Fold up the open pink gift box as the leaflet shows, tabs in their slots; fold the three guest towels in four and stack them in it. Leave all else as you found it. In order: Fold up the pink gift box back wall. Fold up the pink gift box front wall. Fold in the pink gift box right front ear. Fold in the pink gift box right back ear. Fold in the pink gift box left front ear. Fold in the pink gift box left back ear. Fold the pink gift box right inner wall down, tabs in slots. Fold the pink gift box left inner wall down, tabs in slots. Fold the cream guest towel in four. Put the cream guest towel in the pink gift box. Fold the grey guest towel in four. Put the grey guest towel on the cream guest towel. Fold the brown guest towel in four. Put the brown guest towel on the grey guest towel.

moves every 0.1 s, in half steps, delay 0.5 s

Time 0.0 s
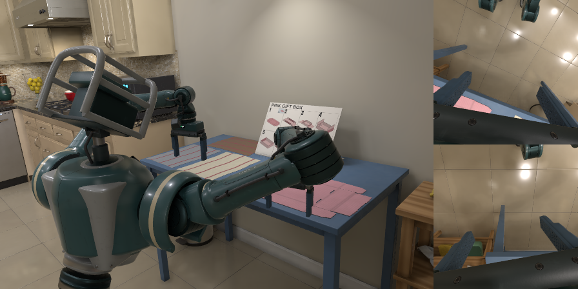C516 R544612471500600501416500555110e540546396 L470587533501600500416500554110e397543547

hold
R500496500 L500496500
R500488500e500488500 L500488500e500488500
R500478500e500476500 L500478500e500476500
R500468500e500466500 L500468500e500466500
R500460500e500462500 L500460500e500462500
R500448500e498456500 L500448500e500456498
R500450500e498456500 L500450500e500456498
R500456500e500458500 L500456500e500458500
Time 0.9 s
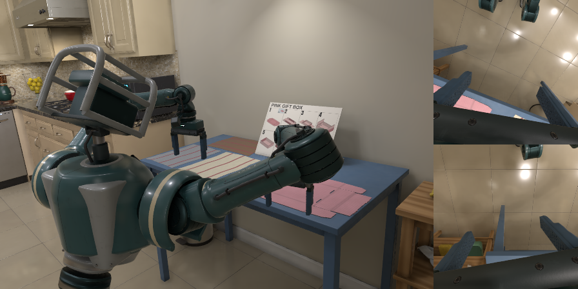C516 R544608471500600501416500555110e540544396 L470583533501600500416500554110e397541546

R500460500e500460500 L500460500e500458500
R500460500e500460500 L500460500e500460500
R500462500e500460500 L500462500e500460500
R500460500e500460500 L500460500e500460500
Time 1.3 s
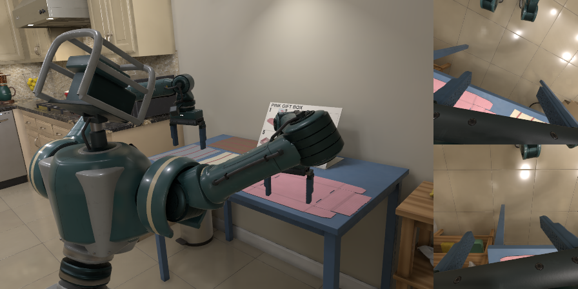C516 R544598471500600501416500555110e540535396 L470573533501600500416500554110e397532546

R500462500e500460500 L500460500e500460500
R500460500e500460500 L500458500e500460500
R500462500e500460500 L500462500e500460500
R500460500e500460500 L500462500e500460500
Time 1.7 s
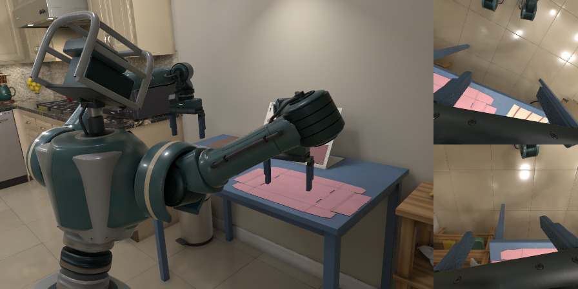C516 R544589471500600501416500555110e540526396 L470564533501600500416500554110e397523546

R500460500e500460500 L500460500e500460500
R500458500e500460500 L500458500e500460500
R500460500e500460500 L500462500e500460502
R500460500e500458500 L500460500e500458500
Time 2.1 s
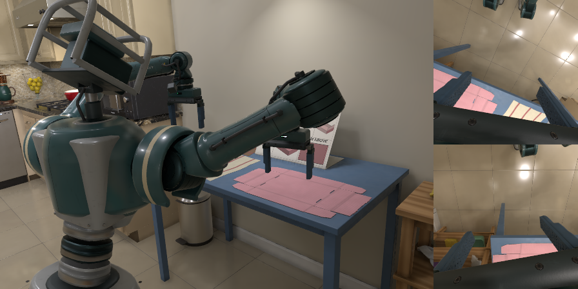C516 R544581471500600501416500555110e540517396 L470556533501600500416500554110e397514546

R500462500e500460500 L500460500e500460500
R500462500e500462500 L500460500e500462500
R500462500e500462500 L500464500e500462502
R500468500e502462500 L500470500e500462502
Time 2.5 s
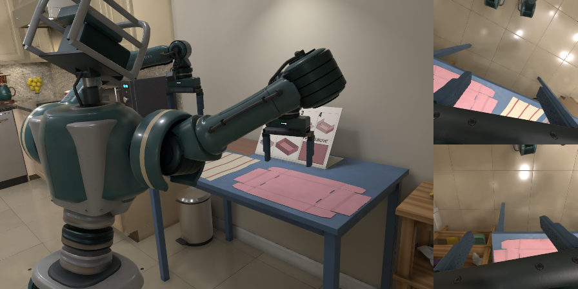C516 R544573471500600501416500555110e540509396 L470548533501600500416500554110e397505546

R500480500e502470500 L500480500e499472504
R500492500 Le500486502
hold
hold
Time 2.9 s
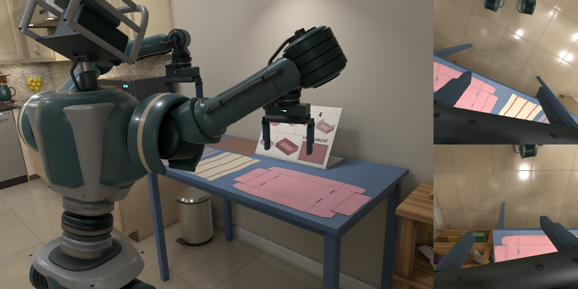C516 R544563471500600501416500555110e540500396 L470539533501600500416500554110e397497546

hold
hold
L500498500
B505500498
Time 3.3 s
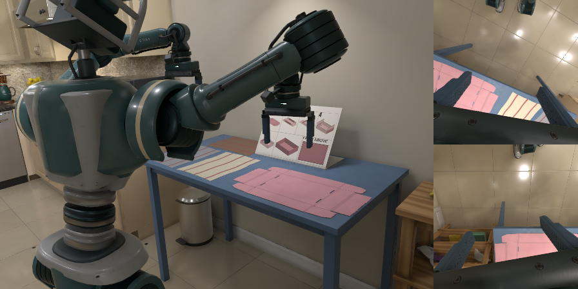C516 R544562471500600501416500555110e540496396 L470537533501600500416500554110e397493547

B513499495
B524498492
B534497488
B544496485
B552495482
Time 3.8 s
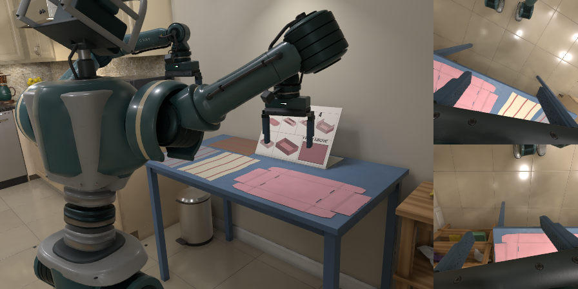C516 R544562471500600501416500555110e541496396 L470537533501600501416500554110e398493547

B558494480
B562494478
B566494477
B568494476
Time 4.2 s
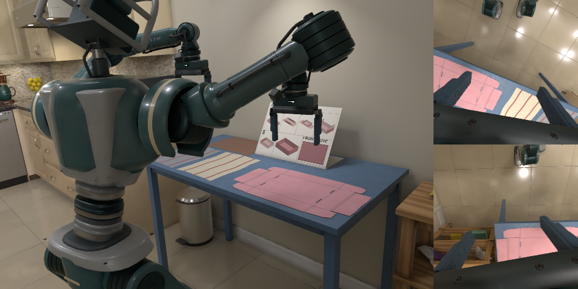C516 R553562477500600501418500558110e548496403 L482537542501600501418500557110e410493558

B568493476
B566493477
B563494478
B558495480
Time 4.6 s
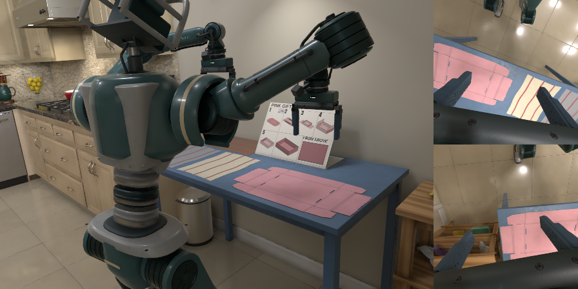C516 R572562489500600501422500563110e562496415 L505537558501600500422500562110e434493580

B552495482
B544496484
B536497487
B526498491
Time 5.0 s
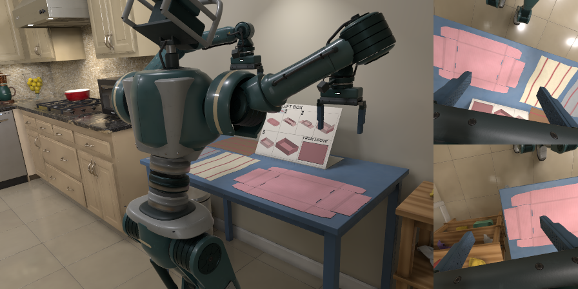C516 R594562501500600501427500568110e578496428 L532537575501600500426500568110e462493601

B516498494
hold
hold
hold
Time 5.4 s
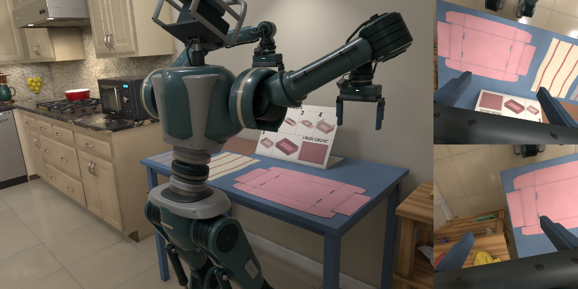C516 R609562508500600501430500571110e590496436 L551537585500600500430500571110e483493614

hold
hold
hold
hold
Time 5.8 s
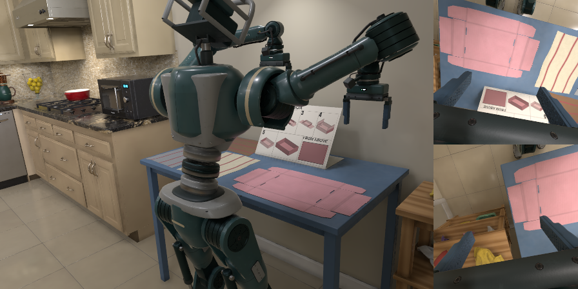C516 R612562509500600501431500572110e592496437 L555537586501600500430500572110e487493616

hold
hold
L503504492496498499500
L504508482488496498500
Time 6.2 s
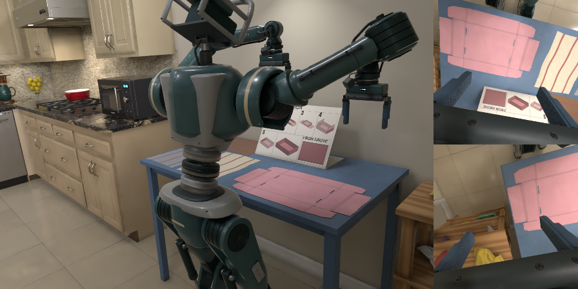C516 R612562509500600501431500572110e592496437 L554537586501600500430500572110e487493616

L506512471480494497500
L507516461472490498500e499514510
L511516449466484497500e499516510
L514514439458480498500e498524514
L515510431450476499500e500530516
L520500426443470503500e498532518
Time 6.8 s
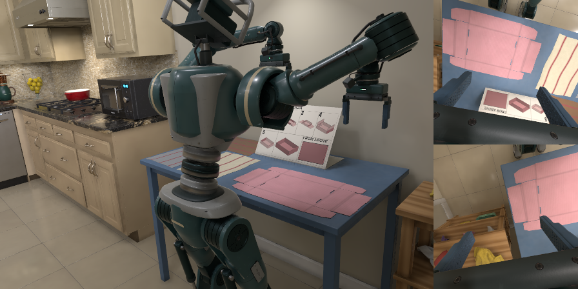C516 R612562509500600501431500572110e592496437 L555538583502600492429507570110e487495617

L522490424436464508500e497540520
L528478425430458513500e495546522
L535466432423452518500e493550523
L541454447418446525500e491552523
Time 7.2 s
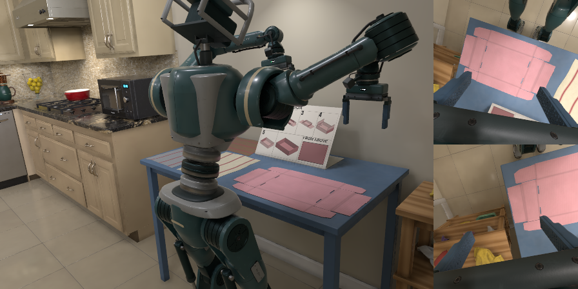C516 R612562509500600501431500572110e592496437 L558541572506595468421524557110e487500620

L549450466415442533500e489554521
L560450490412440541500e485556520
L568456517409438550500e485558518
L575468544408436558500
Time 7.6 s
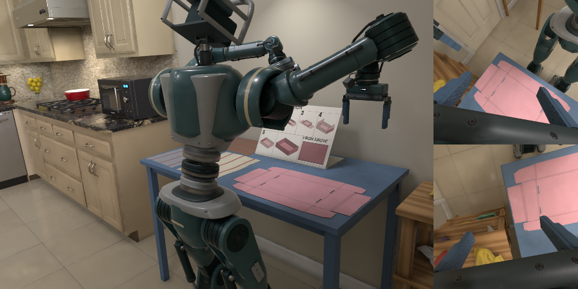C516 R612562509500600501431500572110e592496437 L564539556515570430409537517110e486509624

L578492569407434564500
L575522589406434570500
L567556604405436574500
L554588610407438578500
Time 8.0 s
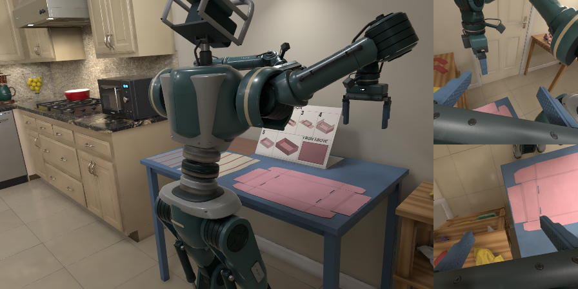C516 R612562509500600501431500572110e592496437 L577527552543519412411496455110e484520628

L536616606413440579500
L516638595419442580500e478552501
L493654580425444579500e478554499
L470660561431450578500e478548497
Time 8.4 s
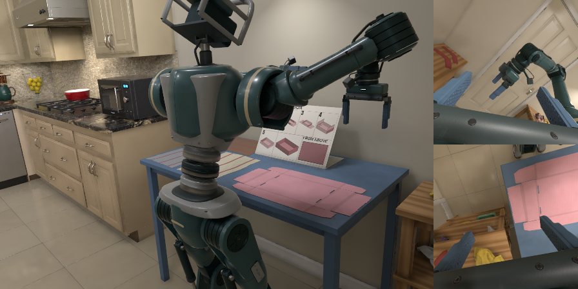C516 R612562509500600501431500572110e592496437 L591529567575496434450432447110e480534631

L454654540439454577500e482542496
L441640522450460574500e487536494
L432622507459466569500e491530495
L430600495466474562500e495528493
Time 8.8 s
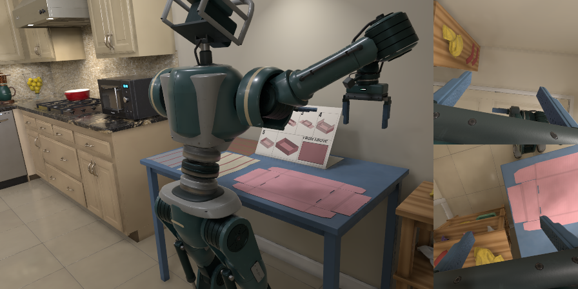C516 R612562509500600501431500572110e592496437 L597555588594516471516401498110e474545631

L433580485474482557500e499528492
L436562481479488550500e501522492
L440546478482494544500e501518494
L444534478485496540500e503516494
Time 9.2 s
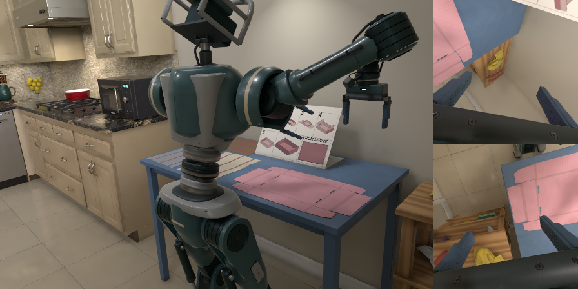C516 R612562509500600501431500572110e592496437 L586587596581556485555433549110e471553630

L450524479487498535500e503514494
L458518482488500527500e501512494
L466514483491502521500e501510496
L474510486494502517500e504506497
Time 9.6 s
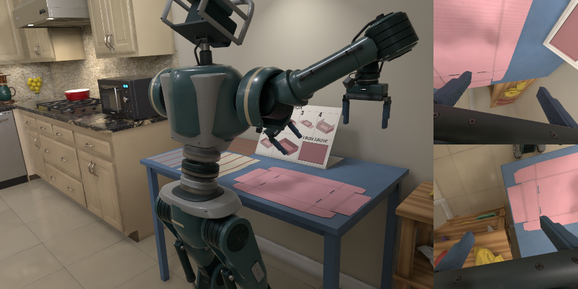C516 R612562509500600501431500572110e592496437 L570604592553582479568473568110e470558629

L481504491494502511500e502504498
L490500497497502506500e500502498
L496502499500500502500
hold
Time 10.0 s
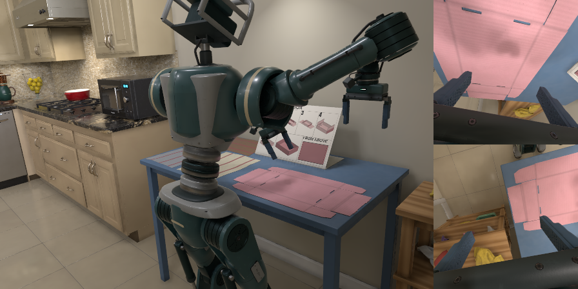C516 R612562509500600501431500572110e592496437 L561608588536589473571493570110e471561628

hold
hold
hold
R504500499502502500500
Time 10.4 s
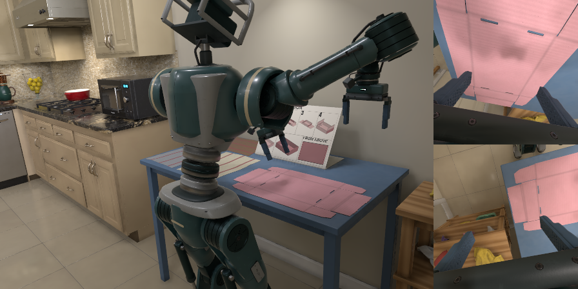C516 R612561509500600501431500572110e592496437 L558609587529591469572500569110e471561627

R509502493504504501500
R518504488506506501500
R524506485508508501500e495520477
R531508482512510502500e492526471
R535514478516512504500e493536465
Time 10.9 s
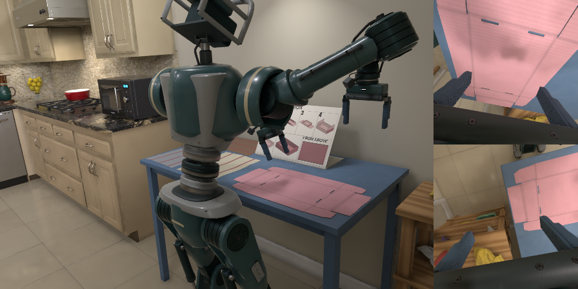C516 R612562509500600501431499573110e592496437 L558609587529591470572500569110e471562627

R540522475518512504500e495550463
R540530475517512506500e495558463
R537540479519514507500e496568467
R536550487521512507500e499576474
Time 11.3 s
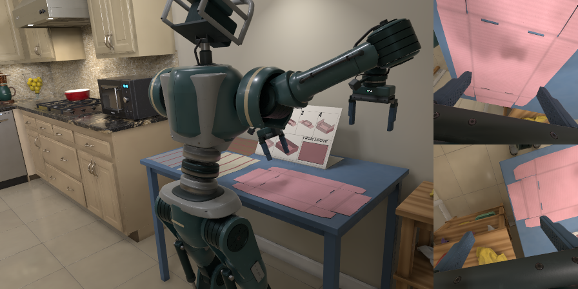C516 R617563506499600508436494576110e591501432 L558609587529591470572500569110e471562627

R531560498523508509500e502584482
R525570511523504511500e509592493
R518578531523500511500e515600508
R509582552521496511500e517598522
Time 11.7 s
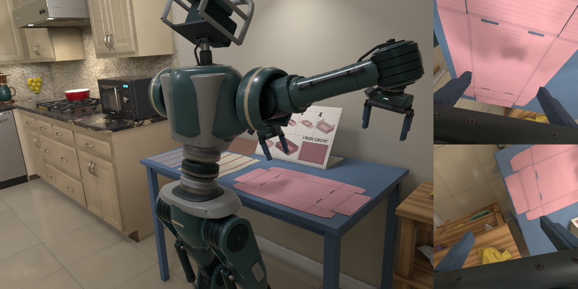C516 R626569501496598522444480580110e590514424 L558609587529591470572500569110e471562627

R497584570519490509500e521596539
R486582591517480506500e527586556
R474580605516470504500e531578573
R461572614512458500500e533566587
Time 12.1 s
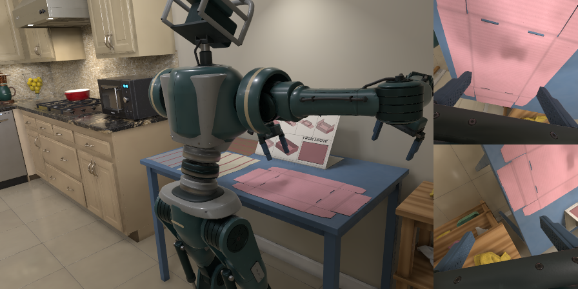C516 R632583503489592538449462577110e592534423 L558609587530591470572500569110e471562627

R448566614509446495500e533552599
R441556613508436489500e532538609
R439546611504432484500e527524615
R440536605503432480500e525508618
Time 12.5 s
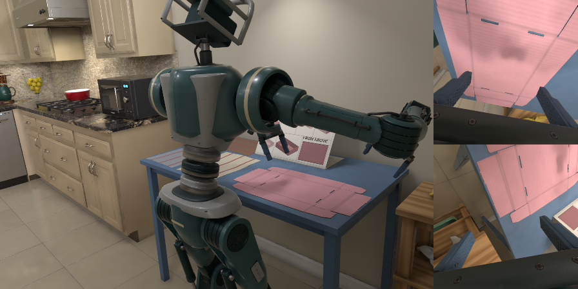C516 R628603525475584548439448560110e598553435 L558609587529591470572500569110e471562627

R445524598501432478500e519494617 L500500500
R452516586499432476500e513482615
R462508576498434471500e508470608
R473500565496438471500e501464599
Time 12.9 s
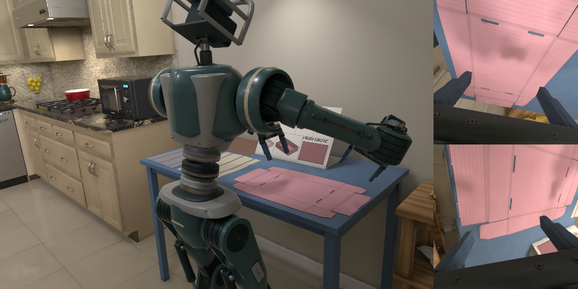C516 R616614547463585538417451528110e604562458 L558609587529591470572500569110e471562627

R484492556496444471500e496460590
R492488547494450471500e493456580
R499486540494456473500e491458569
R503484535493462475500e488462561
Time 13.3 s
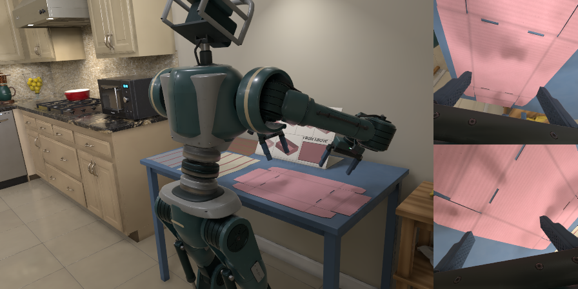C516 R606618566465592519407468482110e607558483 L558609587529591470572500569110e471562627

R508482527495468479500e488468547
R509484521494474481500e489470539
R508488515496482485500
R505492511497490492500
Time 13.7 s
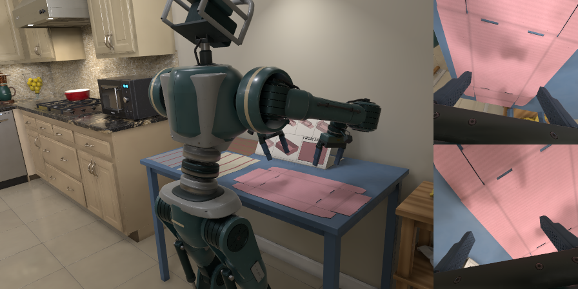C516 R603616576480598504416485448110e605550501 L558609587529591470572500569110e471562627

R502496502499496496500
hold
R500500500
hold
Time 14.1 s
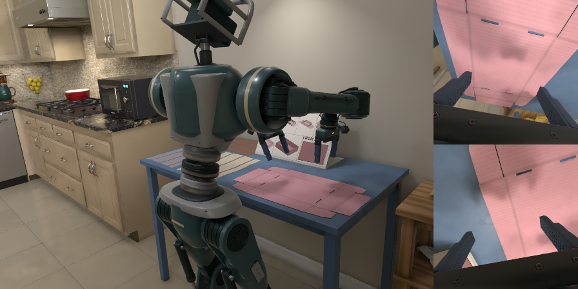C516 R605613582494600497427494432110e603543509 L558609587529591470572500569110e471562627

hold
R496516503 L507518495500500500493
R493532507500500500497 L512536487500500500485
R493540509 L514544484
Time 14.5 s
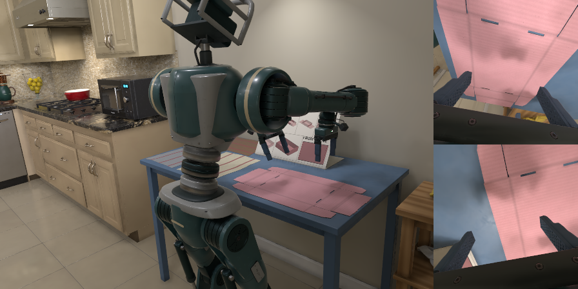C516 R605612582497600496428495431110e603543510 L558609587529591470572500569110e471562627

R493538509 L514544484500500500487
R491538509 L514544486
R491538507500498500496 L514544486500500500493
R493538507 L516542486
R493538509e486514516 L514542484500500500492
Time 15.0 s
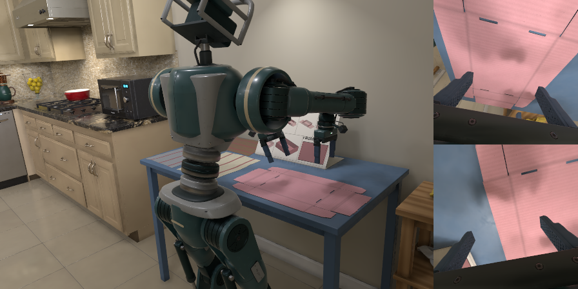C516 R604617583496600496428495431107e601546512 L559614585529591470572500569096e473565625

R493538509 L514544486
R491538509500500500497 L514542486500500500493
R491540507 L514542486
R493536509 L514540486
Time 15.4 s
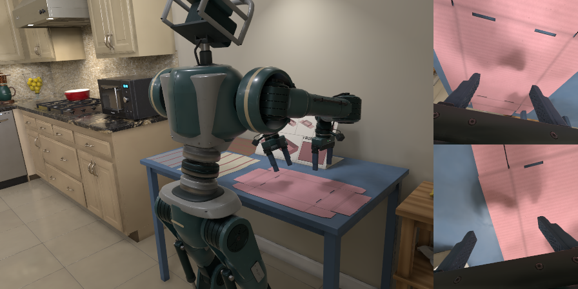C516 R602625585496600496428495430103e598551515 L563624582529591469572500569080e477569622

R495522505 L509526491
L503508496
hold
hold
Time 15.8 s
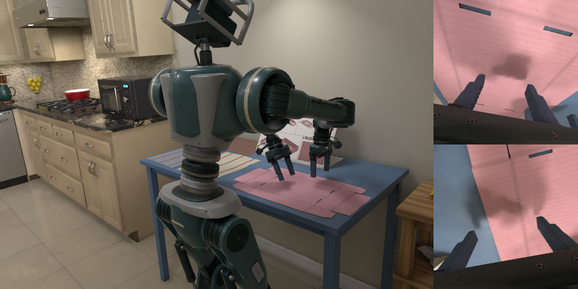C516 R601633586496600496428494430100e594555518 L566633579529591469572500569065e480574618

R498504498 L500502500
R497506496 L500506500
R495508493 L498508500
R493508493 L498510498
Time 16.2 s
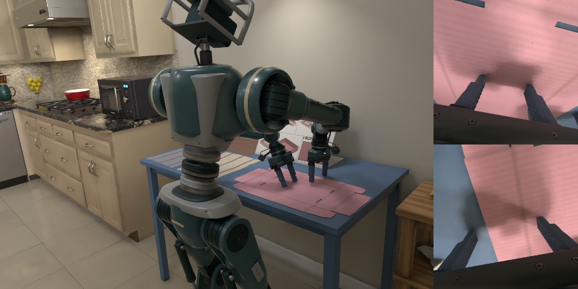C516 R600637587496600496428494431100e593556520 L567637577529591469572500569065e481575616

R493510493 L498512498
R491512491 L498514498
hold
hold
